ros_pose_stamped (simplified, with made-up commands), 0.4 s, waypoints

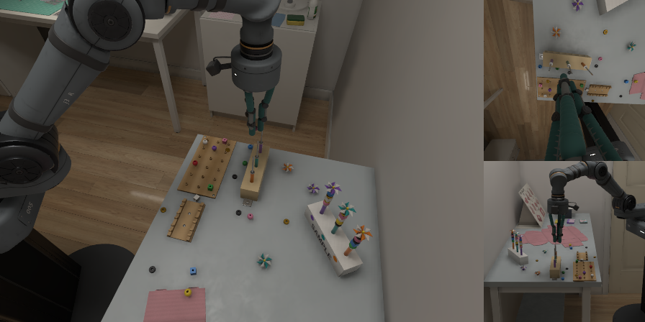R 659 109 178, 3 0 -100, 43 -90 1, 14. Base. Camera 536 -385 647, 12 63 -77, 99 -17 1
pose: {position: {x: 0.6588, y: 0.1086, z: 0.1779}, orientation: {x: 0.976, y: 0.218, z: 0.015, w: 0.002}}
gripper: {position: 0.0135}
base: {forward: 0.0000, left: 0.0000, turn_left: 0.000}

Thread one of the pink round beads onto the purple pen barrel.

pose: {position: {x: 0.6950, y: 0.1415, z: 0.1761}, orientation: {x: 0.976, y: 0.219, z: 0.021, w: 0.004}}
gripper: {position: 0.0000}
base: {forward: -0.0001, left: 0.0001, turn_left: 0.000}
